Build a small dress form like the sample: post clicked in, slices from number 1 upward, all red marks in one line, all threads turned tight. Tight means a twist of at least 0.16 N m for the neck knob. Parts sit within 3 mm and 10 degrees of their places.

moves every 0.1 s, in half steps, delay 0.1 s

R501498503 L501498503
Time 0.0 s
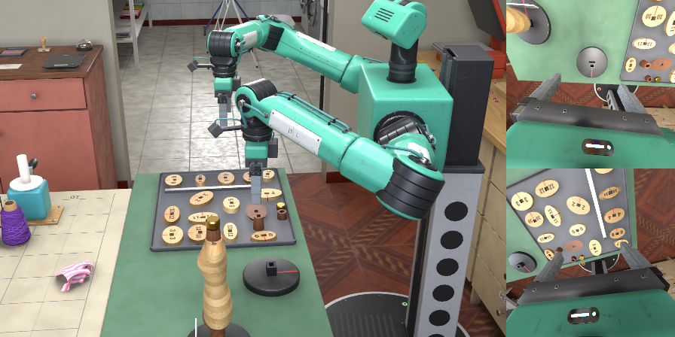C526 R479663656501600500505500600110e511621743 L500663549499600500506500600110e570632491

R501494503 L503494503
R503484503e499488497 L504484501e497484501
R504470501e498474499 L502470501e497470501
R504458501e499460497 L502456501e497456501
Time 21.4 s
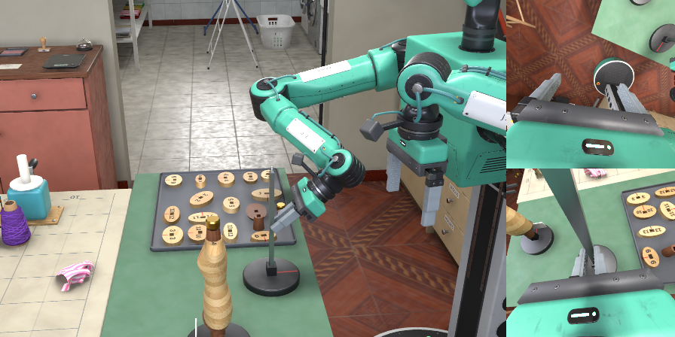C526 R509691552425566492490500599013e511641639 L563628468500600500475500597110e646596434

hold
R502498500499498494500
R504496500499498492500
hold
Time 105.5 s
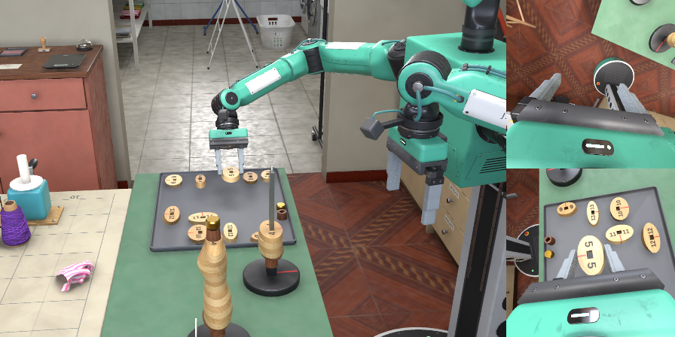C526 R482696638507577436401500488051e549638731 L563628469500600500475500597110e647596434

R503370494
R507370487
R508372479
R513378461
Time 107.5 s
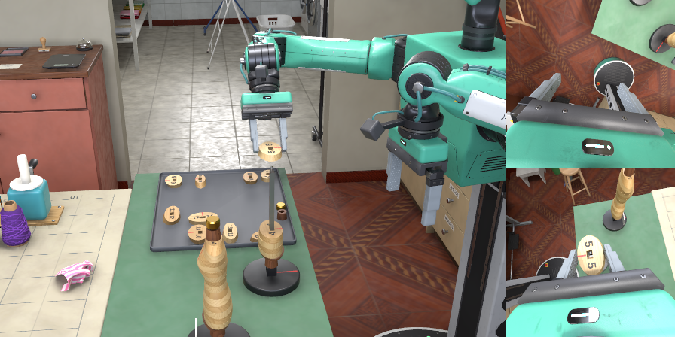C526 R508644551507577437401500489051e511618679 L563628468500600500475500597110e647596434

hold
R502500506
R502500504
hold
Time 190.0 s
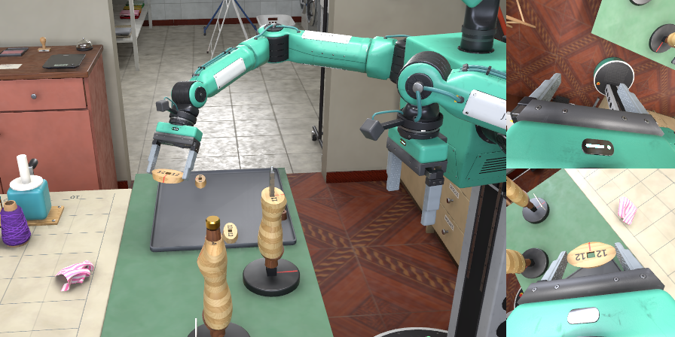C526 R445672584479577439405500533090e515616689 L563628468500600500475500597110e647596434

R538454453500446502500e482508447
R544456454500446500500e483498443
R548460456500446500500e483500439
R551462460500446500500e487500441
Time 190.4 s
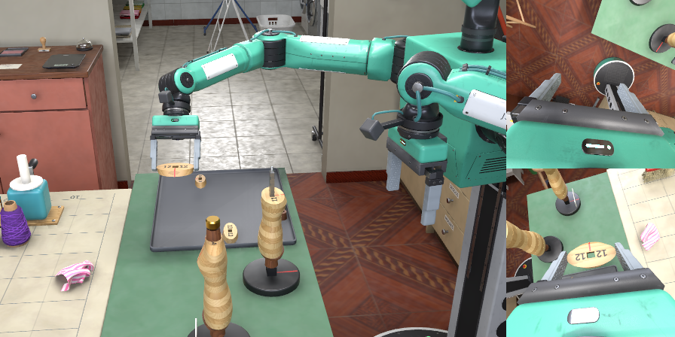C526 R453663573504577436400500494090e511618680 L563628468500600500475500597110e647596434

R553464463500446500500e487498437
R556470469500446500500e489500437
R560470469500446500500e490496435
R564472473500448500500e493490438
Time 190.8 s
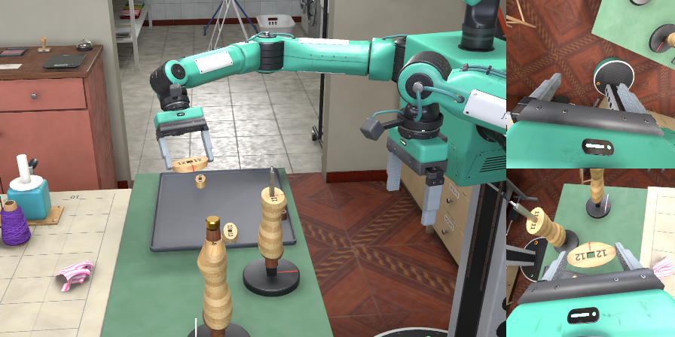C526 R463656565528577442410500456090e509617668 L563628468500600500475500597110e647596434

R566472474500448500500
R568476478500446500500
R570478478498446500500
R573482482500446500500
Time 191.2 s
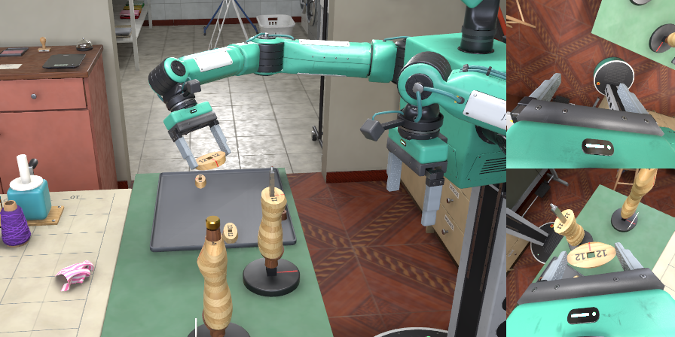C526 R477651559548577457434500425090e508615656 L563628468500600500475500597110e647596434

R575484484500446500500e501492442
R577484485500446500500e503490446
R581486487500448500500e504490450
R581490489500448500500e506492453
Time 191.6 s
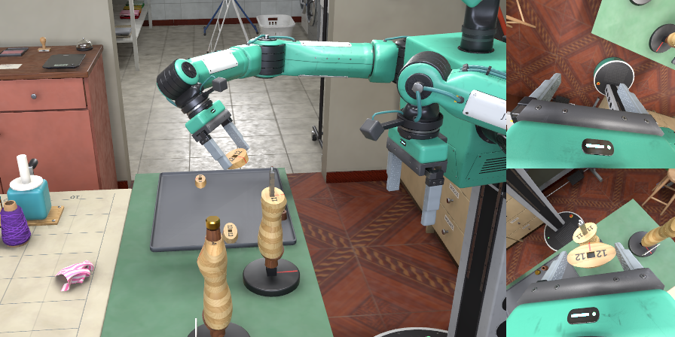C526 R492647555561576478467499406090e508614646 L563628468500600500475500597110e647596434

R578492491500448500500
R566492492500456500500
R552494496500468500500
R530496499500482500500
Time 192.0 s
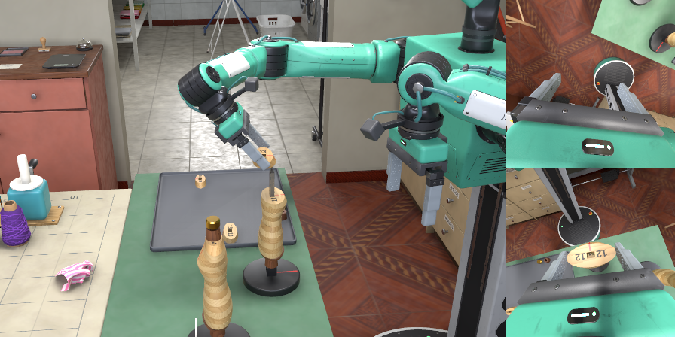C526 R507646552564577501503499400090e509613637 L563628468500600500475500597110e647596434

hold
hold
hold
hold
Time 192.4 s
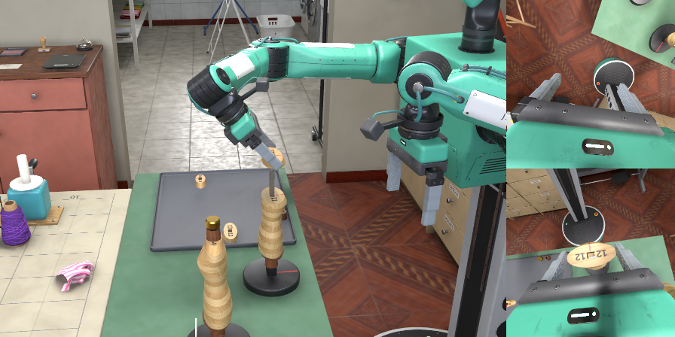C526 R511645552564577506511499401090e509613635 L563628468500600500475500597110e647596434

hold
R502516504
R500532504
R500532504
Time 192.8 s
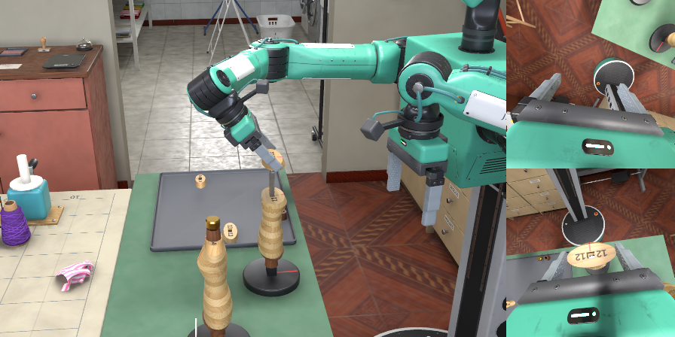C526 R511648552564577506511499401090e509613635 L563628468500600500475500597110e647596434

R500520502e502508498
R502514502e502502498
R502512502
R502508504
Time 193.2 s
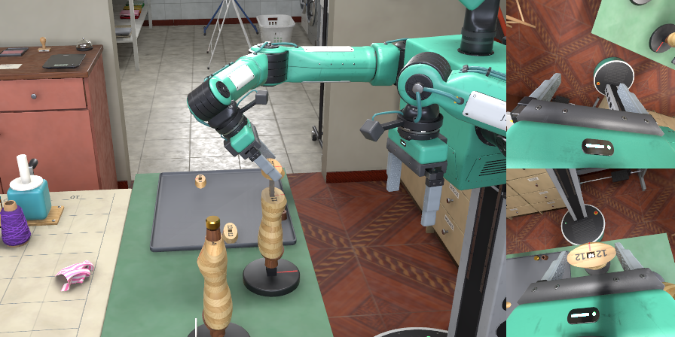C526 R511653552564577506510499401090e509616636 L563628468500600500475500597110e647597435

hold
hold
hold
R502520502
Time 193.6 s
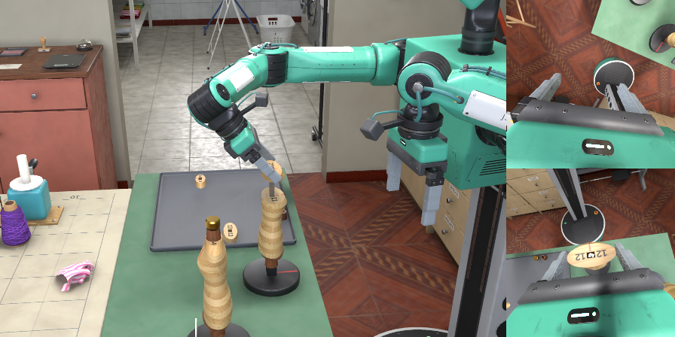C526 R511654552564577506510499401090e509617636 L563628468500600500475500597110e647597435

R502542502
R502552502
R500546502
R502536504e499514494
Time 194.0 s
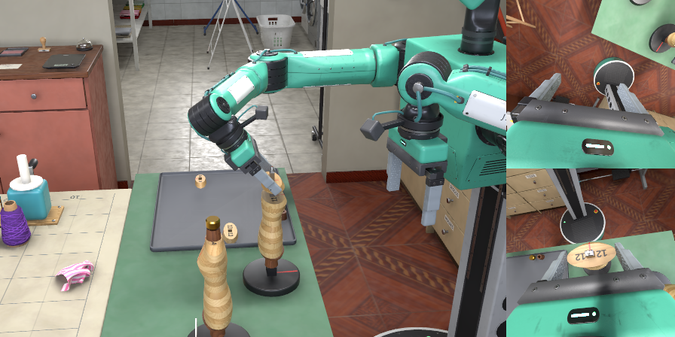C526 R511662552564576506510499401090e509621636 L563628468500600500475500597110e647597435

R502528504
hold
hold
hold
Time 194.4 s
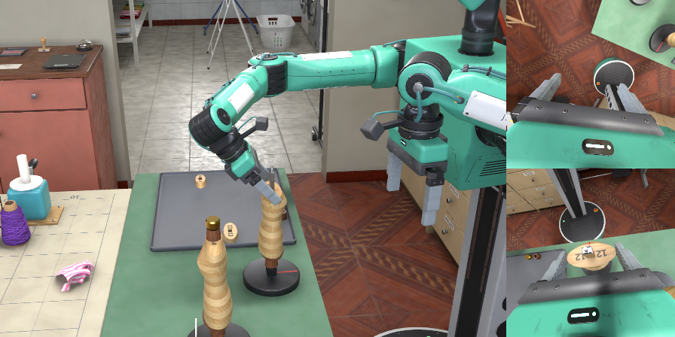C526 R511667552564576506510499401090e509623636 L563628468500600500475500597110e647597435

hold
R502500502500500500511
hold
hold
hold
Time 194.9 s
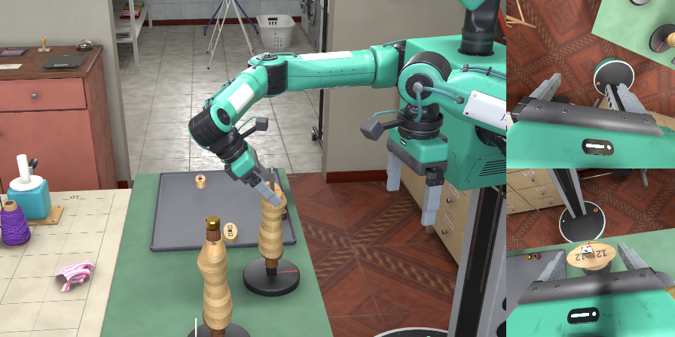C526 R511667551564576506510499401101e509623636 L563628468500600500475500597110e647597435

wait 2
R472484502
R444474505500506500460
R433486520500522500460
R443514541500540500460e493510557
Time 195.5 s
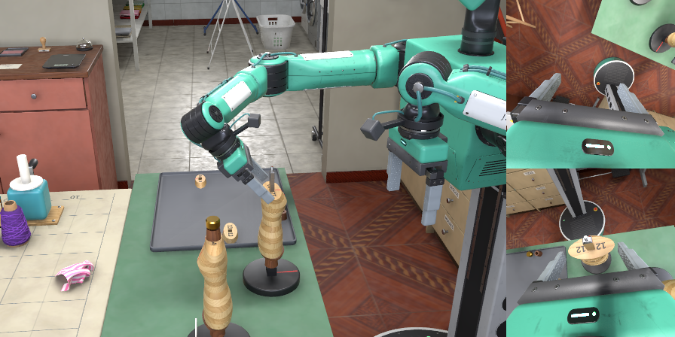C526 R505664552564576505509499400093e509622634 L563628468500600500475500597110e647597435

R459536560500552500481e490522597
R475546566500554500500e496526615
R483552566500554500500e502532614
R485550561500556500500e510526616
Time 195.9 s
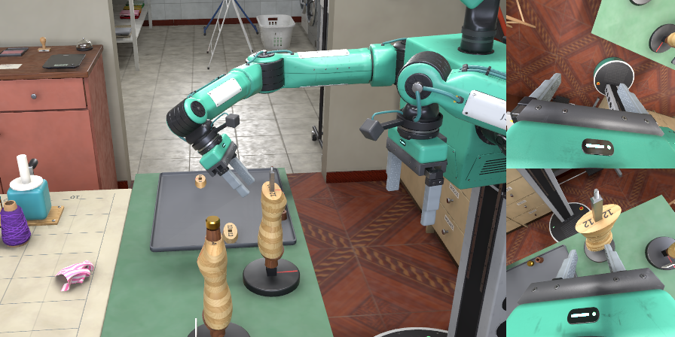C526 R495671562563576484476500403053e507626652 L563628469500600500475500597110e647596435

R483552562500556500500
R481552566500556500500
R481552566500554500500
R482552568500554500500
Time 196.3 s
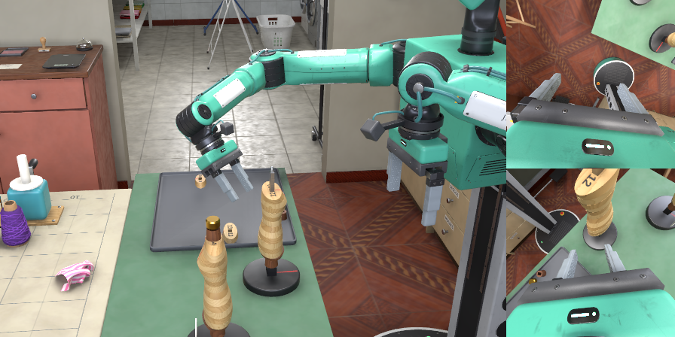C526 R492682574551577461440500420053e511631676 L563628468500600500475500597110e647597434

R482552568500554500500e538516593
R480554568498556500500e542508591
R479554566498556500500e543512581
R477554566500554500500e542512571
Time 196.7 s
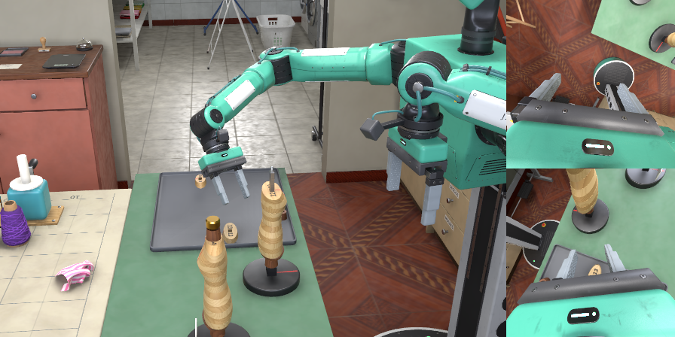C526 R487693588532576444413500450053e519635697 L563628468500600500475500597110e647597435

R479564560500552502500e539512559
R482576550500548502500
R490574523500532500500
R496562502500514500500
